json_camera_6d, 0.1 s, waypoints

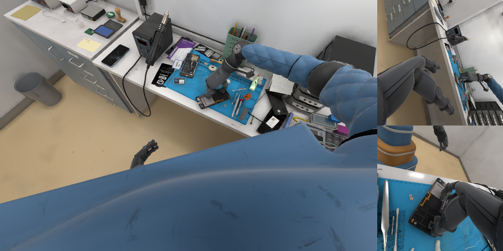R 130 -158 735, 9 37 93, -91 41 -7, 29, tips 17 15 108, 27 77 109, 6 43 75, -13 40 66. L -124 112 588, 87 -47 12, 42 61 -67, 96, tips 17 13 122, 29 -106 123, 6 -107 125, -18 -107 121. Head -15 66. Camera 1370, 0 -40 -91
{"right": {"position": [0.130, -0.158, 0.735], "rotation": [0.403, 0.836, -0.372, -0.911, 0.406, -0.074], "gripper": 0.029, "thumb": [0.017, 0.015, 0.108], "index": [0.027, 0.077, 0.109], "middle": [0.006, 0.043, 0.075], "ring": [-0.013, 0.040, 0.066]}, "left": {"position": [-0.124, 0.112, 0.588], "rotation": [-0.242, -0.640, -0.729, 0.421, 0.608, -0.673], "gripper": 0.096, "thumb": [0.017, 0.013, 0.122], "index": [0.029, -0.106, 0.123], "middle": [0.006, -0.107, 0.125], "ring": [-0.018, -0.107, 0.121]}, "head": [-0.262, 1.154]}

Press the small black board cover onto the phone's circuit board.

{"right": {"position": [0.132, -0.158, 0.737], "rotation": [0.400, 0.838, -0.371, -0.912, 0.406, -0.066], "gripper": 0.028, "thumb": [0.017, 0.015, 0.108], "index": [0.027, 0.078, 0.108], "middle": [0.006, 0.043, 0.075], "ring": [-0.013, 0.040, 0.066]}, "left": {"position": [-0.124, 0.112, 0.588], "rotation": [-0.242, -0.639, -0.730, 0.421, 0.609, -0.673], "gripper": 0.096, "thumb": [0.017, 0.013, 0.122], "index": [0.029, -0.106, 0.124], "middle": [0.006, -0.107, 0.125], "ring": [-0.018, -0.107, 0.121]}, "head": [-0.278, 1.153]}
